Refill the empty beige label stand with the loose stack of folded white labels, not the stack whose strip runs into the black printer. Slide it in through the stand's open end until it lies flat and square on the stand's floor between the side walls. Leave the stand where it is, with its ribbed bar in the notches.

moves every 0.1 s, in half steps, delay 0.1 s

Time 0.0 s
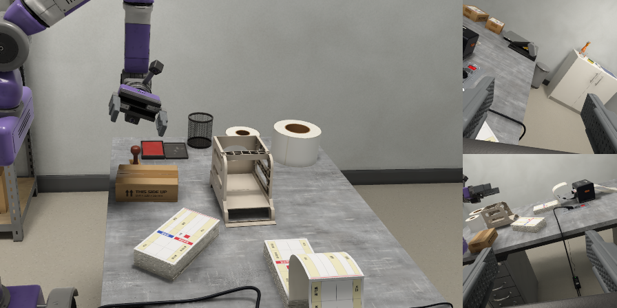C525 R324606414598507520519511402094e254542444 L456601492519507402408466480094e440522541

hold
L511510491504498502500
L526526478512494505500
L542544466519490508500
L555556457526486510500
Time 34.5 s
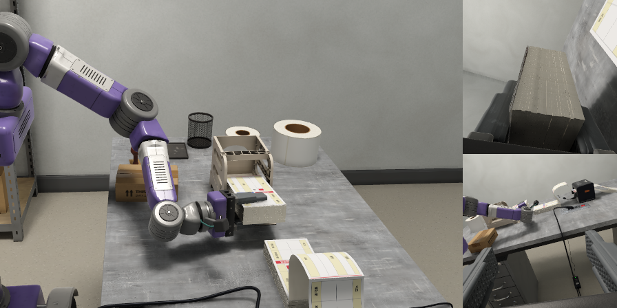C525 R324606414598507520519511402094e254542444 L527650496593502538503599488048e446611532

L491504546507500499500
L491504543
L492508535
L494512521506500501512
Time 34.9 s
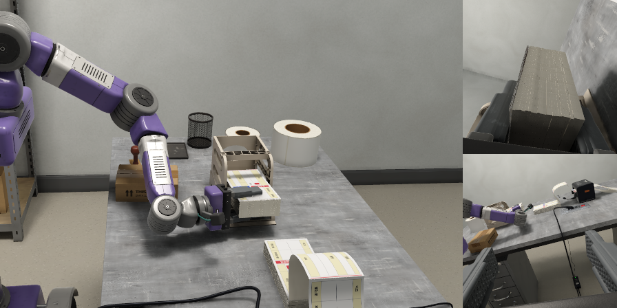C525 R324606414598507520519511402094e254541444 L525652506593501538503599490048e445610540

L495510509508500504500
L498506501507500505523
L500502497507500505500
L500504497506500508514
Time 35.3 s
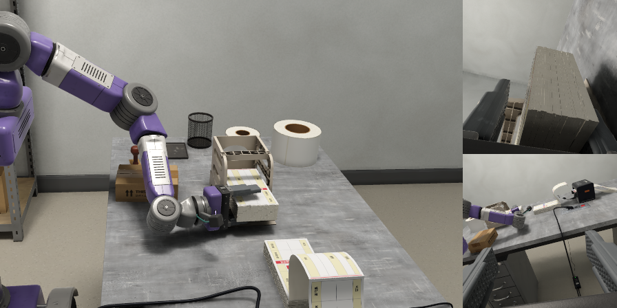C525 R324606414598507520519511402094e254541444 L525654508593502538500600494071e445610542

L499504496506500508500
L499506496504500507507
L500506497502500506500
hold
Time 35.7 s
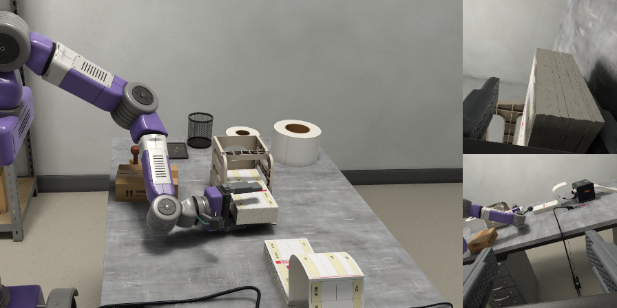C525 R324606414598507520519511402094e254541444 L525654507592505538495600498084e445610542

hold
hold
L502500480e499510486
L507498458
L511498444
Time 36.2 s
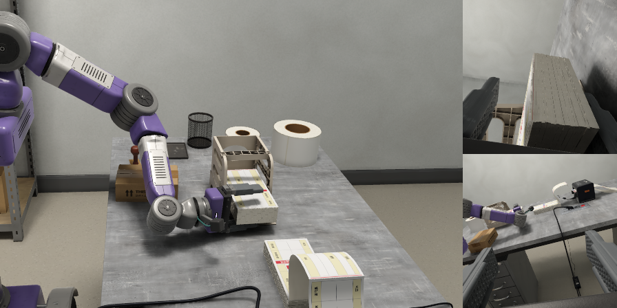C525 R324606414598507520519511402094e254542444 L525655504592506538495600498084e445610540

L511496441
L509486451498496504500
L506472466496492508500
L501462489495490509500
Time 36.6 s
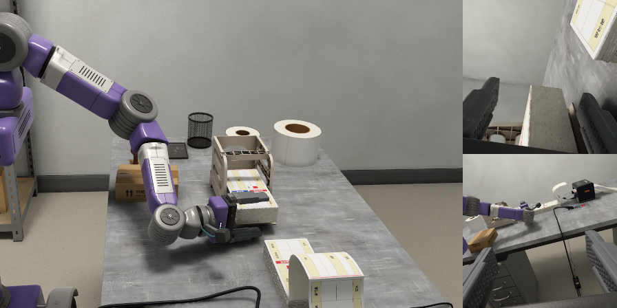C525 R324606414598507520519511402094e254542444 L528652493591508540493600497084e446611530

L496464508495490509500
L495478525498492507500
L494492531
L493500532
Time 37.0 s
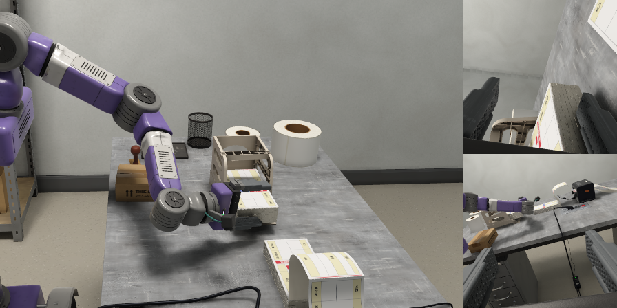C525 R324606414598507520519511402094e254542444 L527646495588514545487599494084e448607531

L495500535
L495500535
L494500534e493502532
L493500532
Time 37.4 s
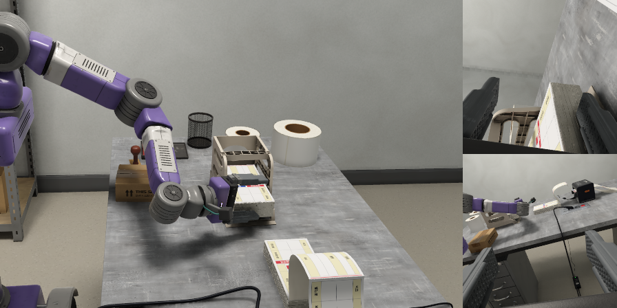C525 R324606414598507520519511402094e254542444 L525646502588514545487599494084e448606538

L493500529
L497500518
hold
hold
